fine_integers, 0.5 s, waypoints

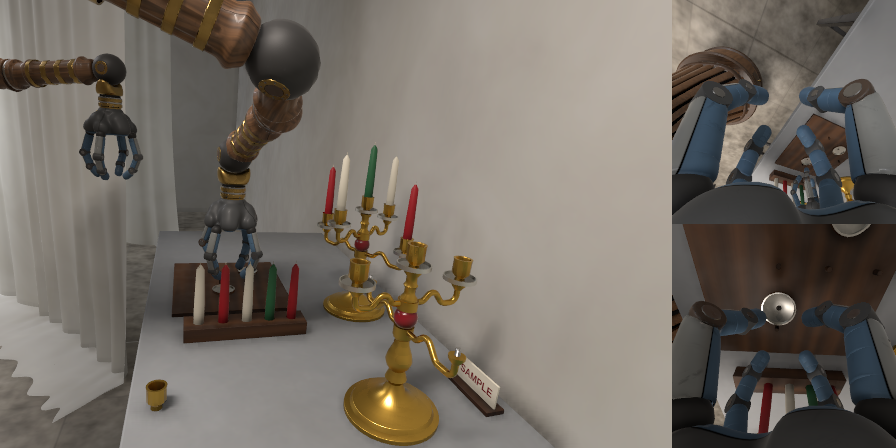R 611 -74 86, 0 -1 -100, 41 -91 1, 67, tips 0 -44 179, 43 0 178, 1 43 178, -43 0 179. L 471 361 258, 0 0 -100, 66 75 0, 59, tips 0 40 179, 39 0 179, 0 -39 179, -39 0 179. Camera 93 -936 468, 69 68 -24, 71 -69 11
61062,-7391,8587,30642,6514,-104,6730,0,-4353,17888,4347,-13,17845,62,4337,17842,-4315,28,17869,47110,36094,25836,11055,29365,-41,5939,0,3966,17867,3938,0,17890,-2,-3933,17891,-3935,0,17891

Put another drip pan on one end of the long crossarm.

60975,-5332,4771,30629,6768,-20,6777,0,-4371,17905,4402,-59,17816,52,4346,17836,-4364,22,17844,47107,36053,25839,11055,29358,-50,5931,0,4053,17864,3926,0,17895,-1,-3923,17895,-3925,0,17896
